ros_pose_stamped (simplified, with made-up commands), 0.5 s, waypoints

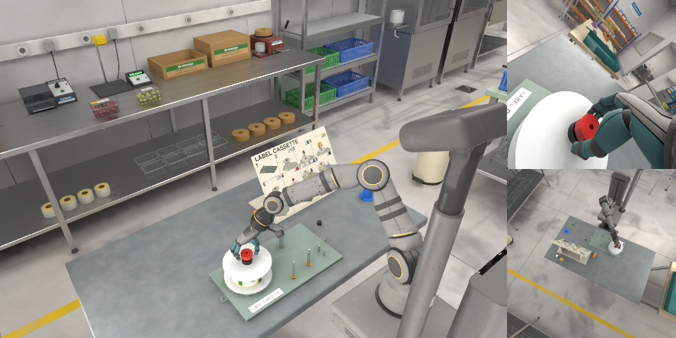R 462 290 127, 1 -1 -100, 33 94 -1, 48, tips 13 9 105, 18 70 106, 3 69 105. Base. Camera -305 752 1062, 70 -46 -55, -57 -82 -4
pose: {position: {x: 0.4624, y: 0.2901, z: 0.1270}, orientation: {x: 0.167, y: 0.986, z: -0.006, w: 0.005}}
gripper: {position: 0.0478}
thumb: {thumb_x: 0.0129, thumb_y: 0.0091, thumb_z: 0.1046}
index: {index_x: 0.0181, index_y: 0.0697, index_z: 0.1055}
middle: {middle_x: 0.0035, middle_y: 0.0692, middle_z: 0.1053}
base: {forward: 0.0000, left: 0.0000, turn_left: 0.000}

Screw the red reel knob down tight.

pose: {position: {x: 0.4640, y: 0.2898, z: 0.1294}, orientation: {x: 0.125, y: 0.992, z: 0.001, w: 0.000}}
gripper: {position: 0.0301}
thumb: {thumb_x: 0.0128, thumb_y: 0.0201, thumb_z: 0.1046}
index: {index_x: 0.0181, index_y: 0.0587, index_z: 0.1055}
middle: {middle_x: 0.0035, middle_y: 0.0581, middle_z: 0.1053}
base: {forward: 0.0001, left: 0.0001, turn_left: 0.000}
